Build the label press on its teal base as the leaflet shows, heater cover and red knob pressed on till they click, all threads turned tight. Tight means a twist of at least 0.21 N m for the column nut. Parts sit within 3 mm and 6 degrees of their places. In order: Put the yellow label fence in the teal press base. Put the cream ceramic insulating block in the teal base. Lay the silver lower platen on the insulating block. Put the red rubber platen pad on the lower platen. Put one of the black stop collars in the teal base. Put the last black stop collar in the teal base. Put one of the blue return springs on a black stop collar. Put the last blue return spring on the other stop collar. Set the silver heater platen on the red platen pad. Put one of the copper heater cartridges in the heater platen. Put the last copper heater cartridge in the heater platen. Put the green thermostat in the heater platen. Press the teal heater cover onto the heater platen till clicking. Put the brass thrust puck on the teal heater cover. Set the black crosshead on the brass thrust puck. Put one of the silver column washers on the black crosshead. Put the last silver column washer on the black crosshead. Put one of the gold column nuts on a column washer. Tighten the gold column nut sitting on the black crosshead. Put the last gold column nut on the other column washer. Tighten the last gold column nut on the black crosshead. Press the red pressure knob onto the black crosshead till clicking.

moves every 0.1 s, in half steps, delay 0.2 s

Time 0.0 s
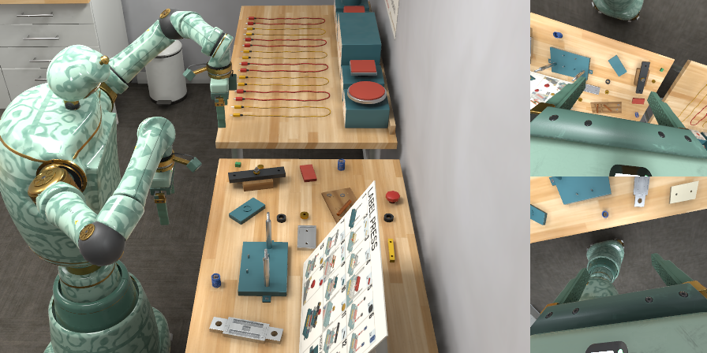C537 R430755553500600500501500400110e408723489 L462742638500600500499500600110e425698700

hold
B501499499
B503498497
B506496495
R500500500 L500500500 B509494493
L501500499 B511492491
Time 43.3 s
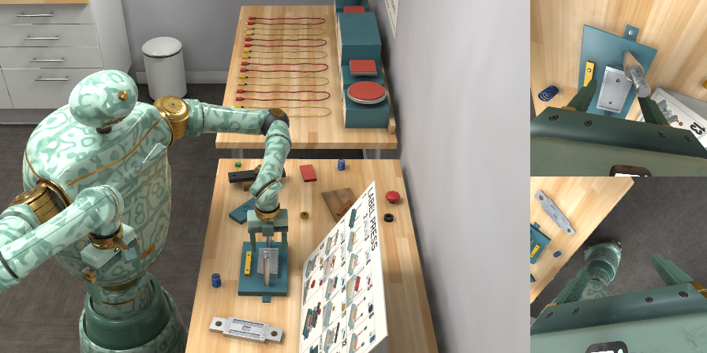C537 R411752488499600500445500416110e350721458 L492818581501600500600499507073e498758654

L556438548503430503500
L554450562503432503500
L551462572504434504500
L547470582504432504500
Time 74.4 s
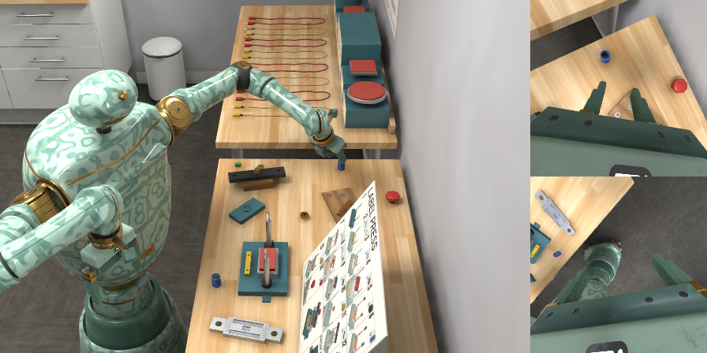C537 R411752488500600500445500416110e350721458 L550809678533587538578498437044e472742696

L522544574501448501500e539538460
L512542540501462501500
L505532512501478499500
L500520503501490499500
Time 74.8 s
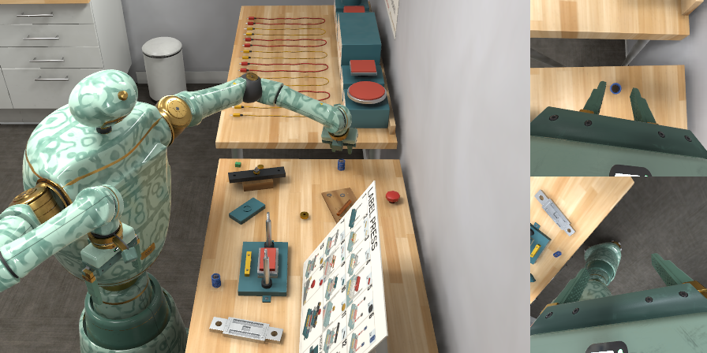C537 R411752488500600500445500416110e350721458 L555817697513587548597499475044e479749690

hold
hold
hold
hold
L497514500501496501500
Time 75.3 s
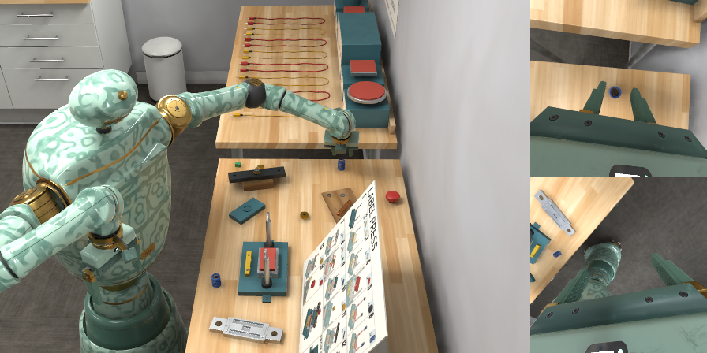C537 R411752488500600500445500416110e350721458 L555820698510587549598499482044e481752687

L496530502503494503500
L499540501503494503500
L500542500
L499534499
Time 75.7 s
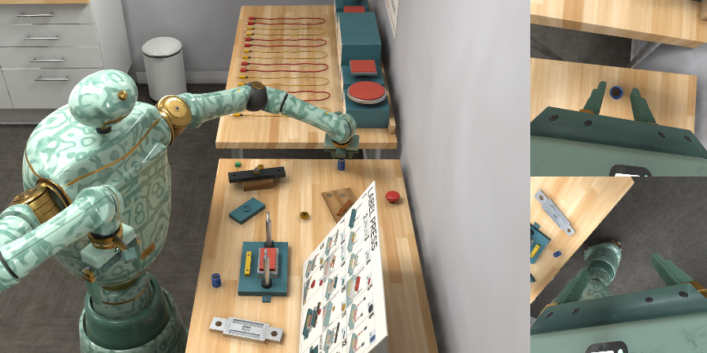C537 R411752488500600500445500416110e350721458 L555825698508586550599500485044e482754685

L497522500
hold
L500502500
L500500500500500500460
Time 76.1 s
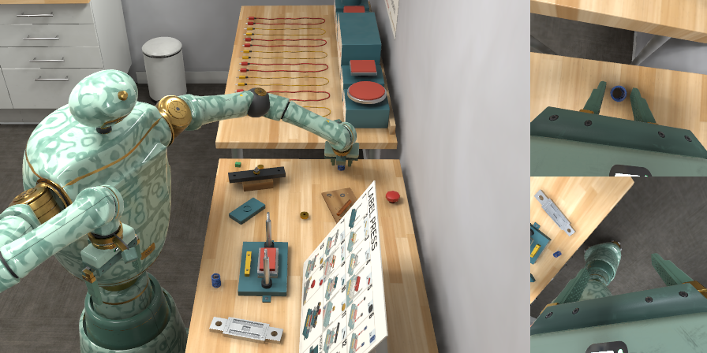C537 R411752488500600500445500416110e350721458 L554831698507586551599501486044e484757682

L500498500500500500460
L500498500500500500462
hold
hold
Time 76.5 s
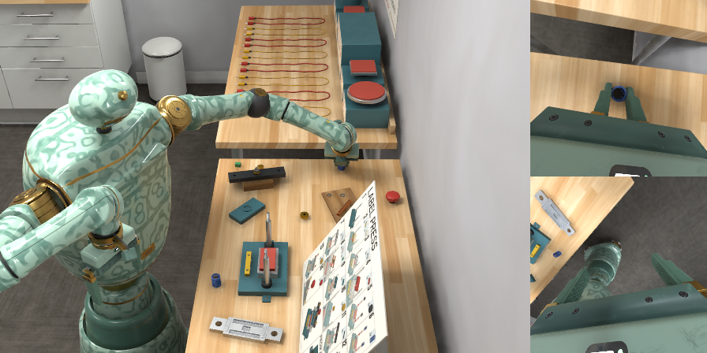C537 R411752488500600500445500416110e350721458 L554832698507586551599501486024e484758682

hold
L499482499
L497462495
L486450474499506501500
L473446449499512501500
L460444424500514500500
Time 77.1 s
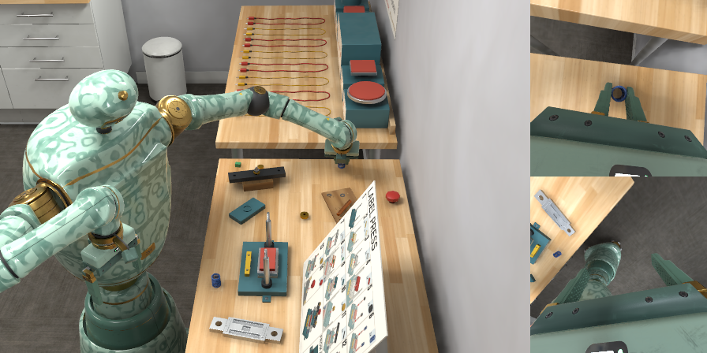C537 R411752488499600500445500416110e350721458 L554828697507586551599500486024e483756683

L454446408500516500500
L449446401499518501500
L448448402500518503500
L447446404500518503500
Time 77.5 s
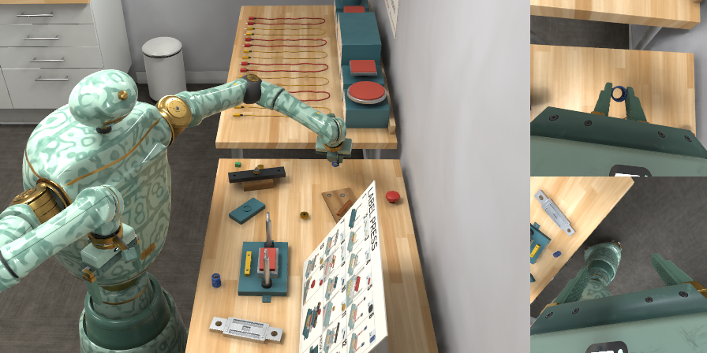C537 R411752488499600500445500416110e350721458 L547815682514586550597499474024e479749690

L447444404499518501500
L444444404499518501500
L442446405501516501500
L442446405501518501500
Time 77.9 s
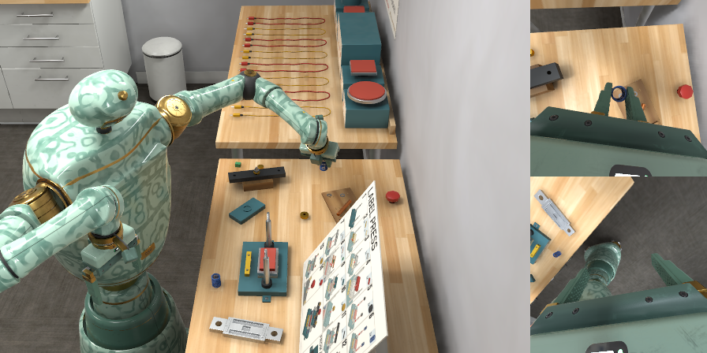C537 R411752488499600500445500416110e350721458 L536803661520586547592499461024e478746691

L441450404499518501500e535496461
L438458404499518501500e541476451
L435462399501518501500e549454439
L432470399501518501500e551440422
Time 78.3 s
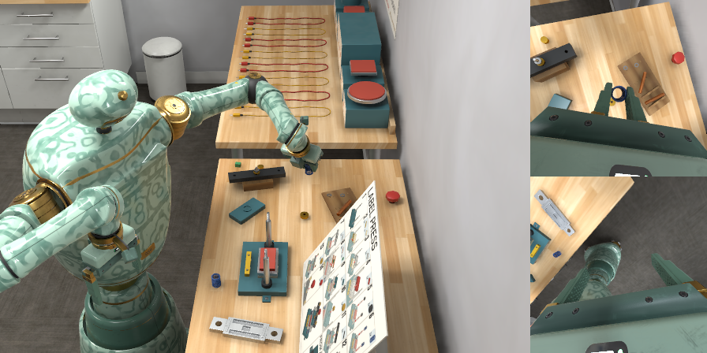C537 R411752488499600500445500416110e350721458 L523792640527586543586499449024e484747685

L431480400500518503500e546436415
L429490399499518501500e541432400
L432498402500516500500e535438392
L438506410500516500500e525458388
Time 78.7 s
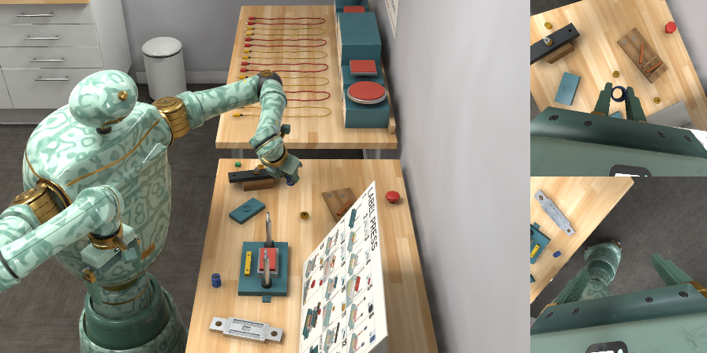C537 R411752488499600500445499416110e350721458 L509785617533586539577499436024e494735669

L448514424499514501500e518484408
L466520451497510503500
L485524478
L495516493
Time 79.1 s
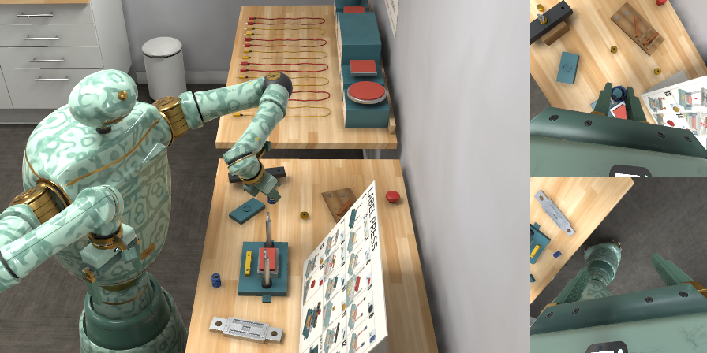C537 R411752487500600500445500416110e350721458 L495786598538586535569499428024e500725646

L497506497500500500500
hold
hold
L501504501
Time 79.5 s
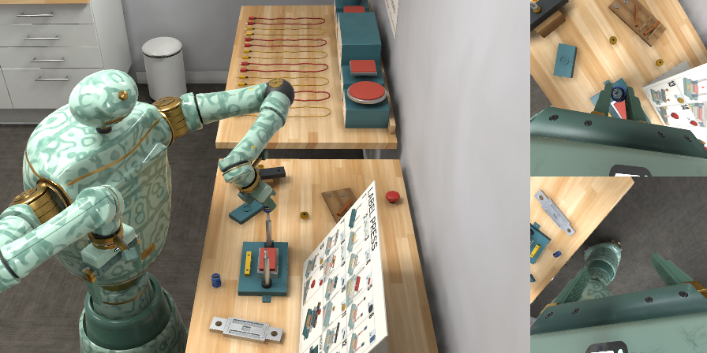C537 R411752488499600500445500416110e350721458 L493790595537586533568499426024e501728642

L501510501
L500514500
L499518501
L499528501
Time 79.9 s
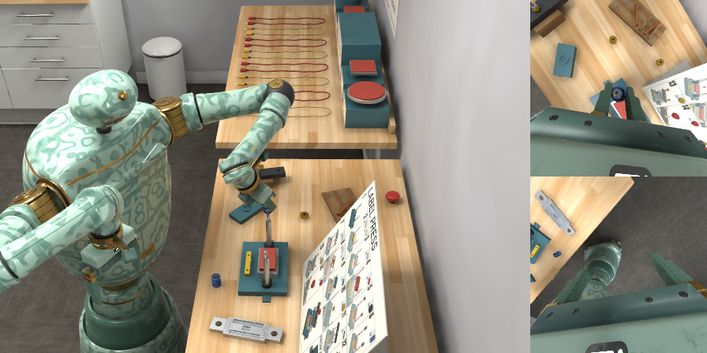C537 R411752488500600500445500416110e350721458 L493791595537586534568499426024e501729642

L500534500
L500530500
L499526501
L497530500
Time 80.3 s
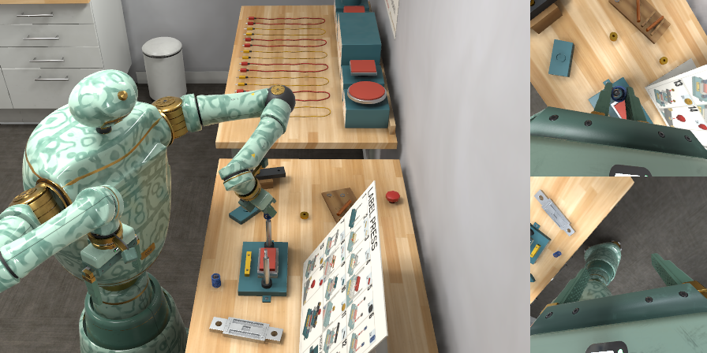C537 R411752488500600500445500416110e350721458 L493797595537586534568499427024e502733641

L497542500
L500558500e500554500
L500570500e497566503
L499566501
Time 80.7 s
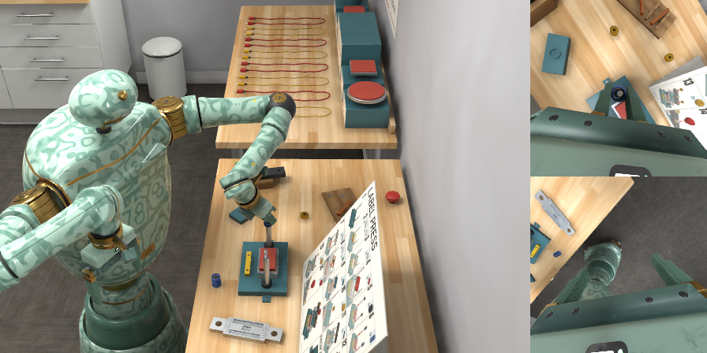C537 R411752488500600500445500416110e350721458 L493805595538586534568499427024e502739640

L499556501
L499542501
L500526500
L500512500
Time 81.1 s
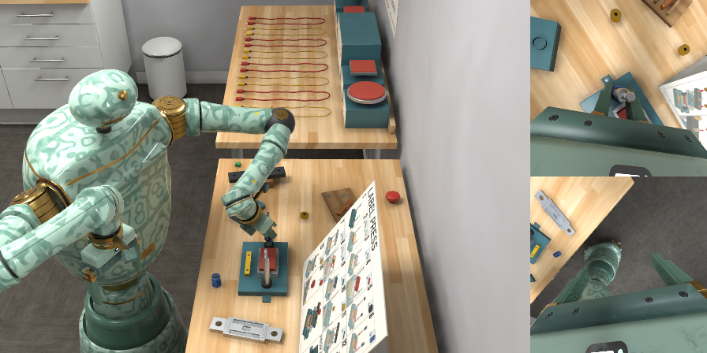C537 R411752488500600500445500416110e350721458 L493819595537586534568500427024e501751640

hold
hold
L499498501500500500514
hold
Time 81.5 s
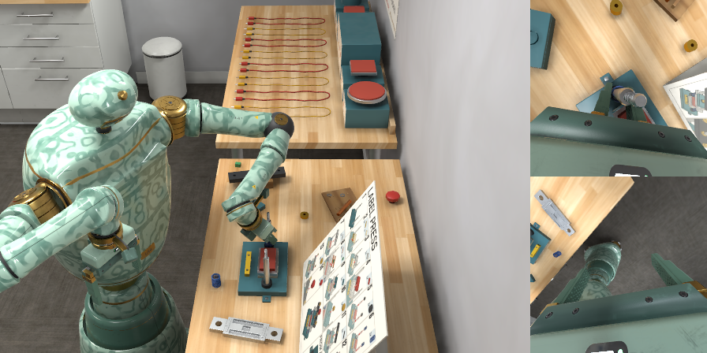C537 R411752488500600500445500416110e350721458 L493823595538586534568499427024e501754641

hold
hold
L499496499
L500482500
L499466499
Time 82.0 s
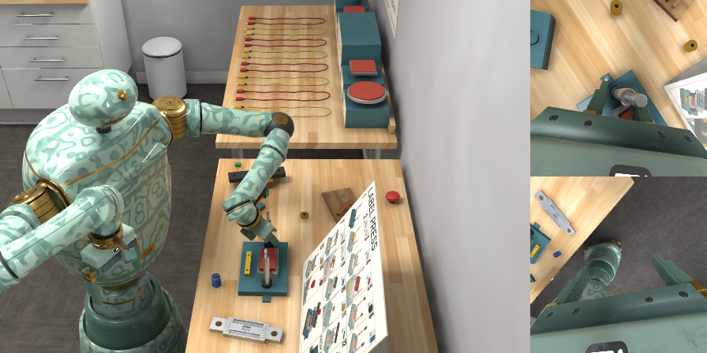C537 R411752488500600500445500416110e350721458 L493823595537586534568499427038e501754641

L494454495
L485446487
L469442472
L451446456500500500506
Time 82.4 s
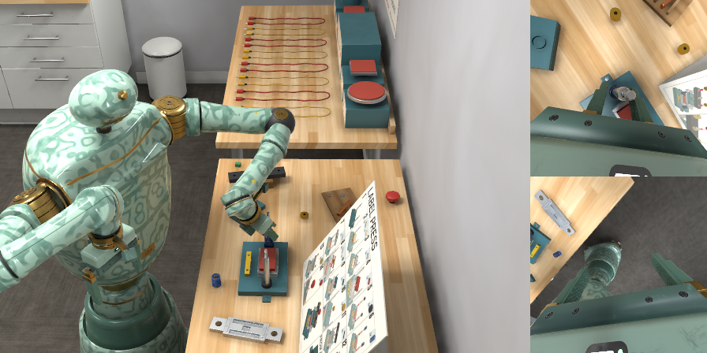C537 R411752488499600500445500416110e350721458 L493816594538586534568499426038e501749640

L431480439e494474398
L417516428e482504376
L414536425e470522374
L411542426e459532380
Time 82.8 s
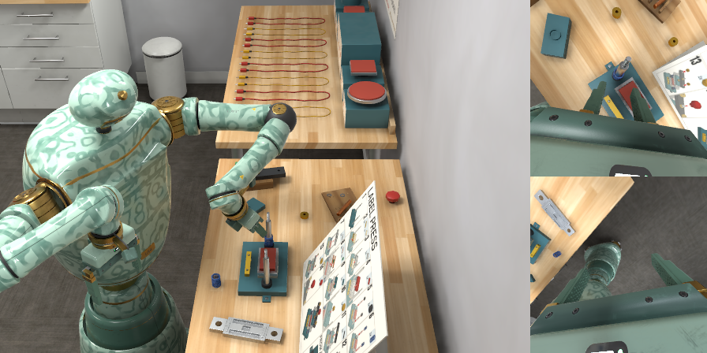C537 R411752488499600500445500416110e350721458 L482807585538587533567499426044e501739624

L417542434e456538402
L430536443
L451528459
L469520475
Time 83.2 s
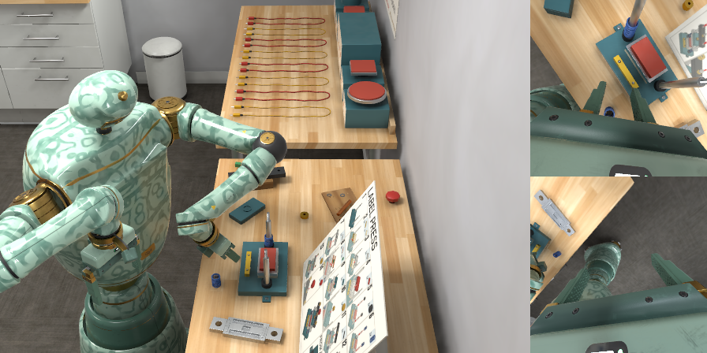C537 R411752488499600500445500416110e350721458 L463815569538586534568499426044e493745598

L485510489
hold
hold
hold
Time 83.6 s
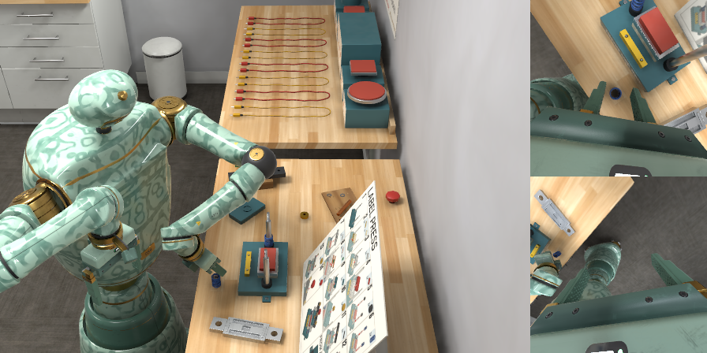C537 R411752488499600500445500416110e350721458 L455820563537587533568499426044e487748590

hold
L500500500
hold
L500500500
hold
L500500500
hold
L500502500
L499514501500504500500
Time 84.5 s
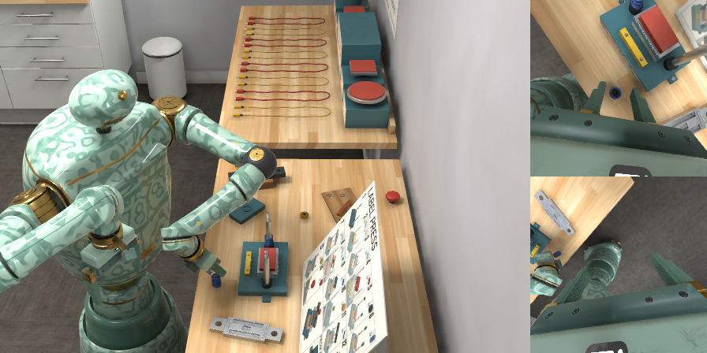C537 R411752488500600500445500416110e350721458 L455820562537587533568499426044e487749590

L497530500500506500500
L497540500
L499542501500502500500
L499534501e498538509
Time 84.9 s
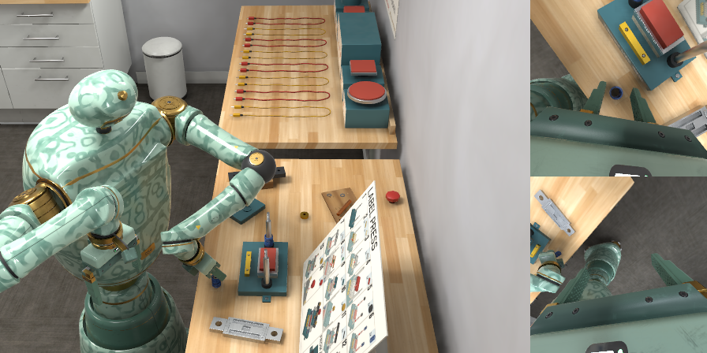C537 R411752488500600500445500416110e350721458 L454825562538587532566499425044e487752590

L499522501
L500510500
hold
hold
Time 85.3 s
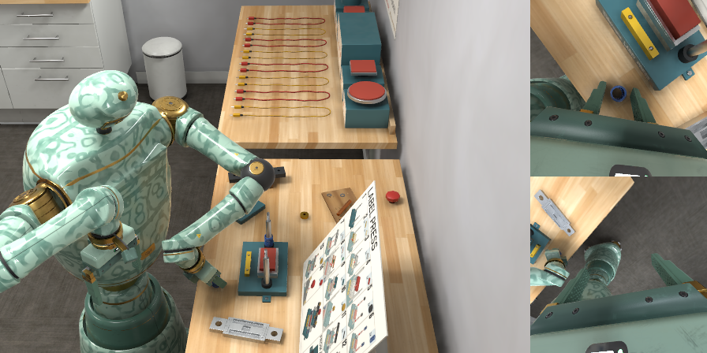C537 R411752488500600500445500416110e350721458 L454831563538587532565499424044e486759591

L499498501499500501460
L499498501499500501460
L500500500500500500460
L500500500500500500490
L500500500500500500490
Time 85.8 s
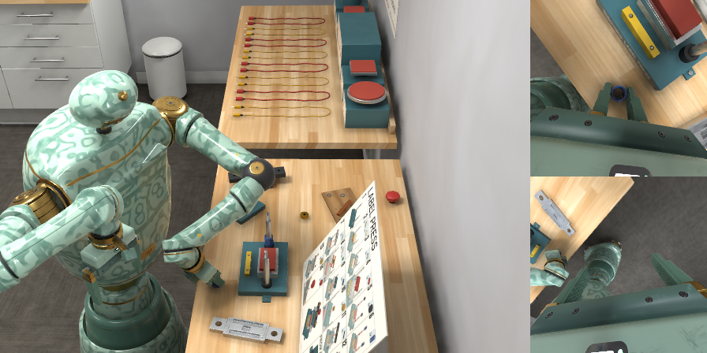C537 R411752488500600500445500416110e350721458 L454831563537587532565499424024e486760591

L500500500500500500490
hold
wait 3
L499482501
L501460501
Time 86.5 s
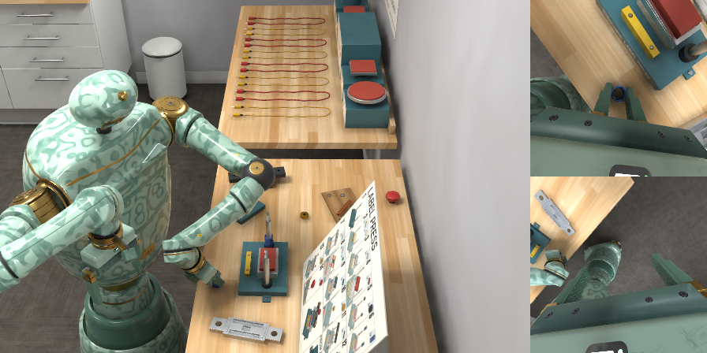C537 R411752488500600500445500416110e350721458 L454831562537587532565500424024e486760591

L508434500499494499500
L520412499501484499500
L531396498501474499500e518406513
L538386499500468500500e517402526
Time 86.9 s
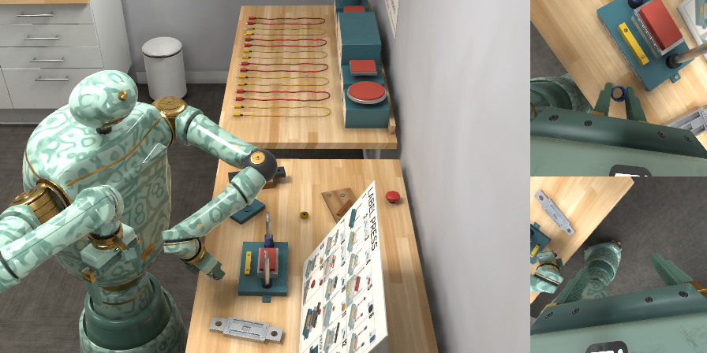C537 R411752488500600500445500416110e350721458 L456821562537587532568498426024e487752591

L548386500501466501500e512402532
L557390500503466500500e506408535
L575410494501466499500
L591434485501468499500
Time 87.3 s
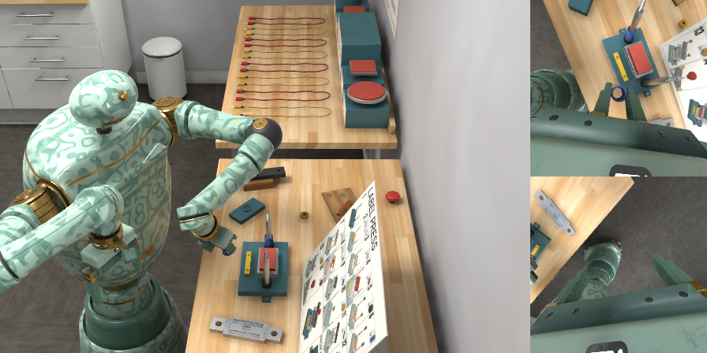C537 R411752488500600500445500416110e350721458 L466797562528587540583499444024e491731596

L595472481500472500500
L587504481499476499500
L556520488500484497500
L522526496
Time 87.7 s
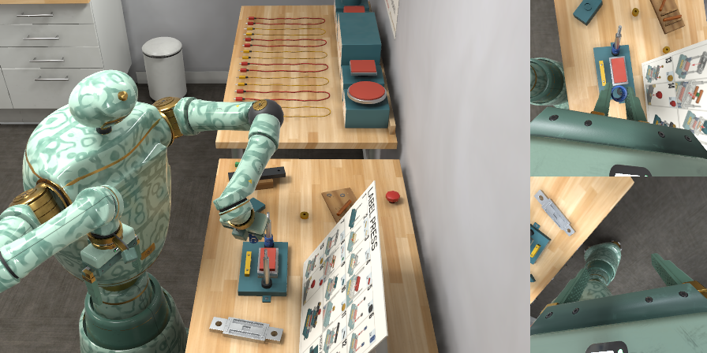C537 R411752488500600500445500416110e350721458 L485786559518587546593500464024e492721602

L504518498500498497500
hold
L500500500
hold
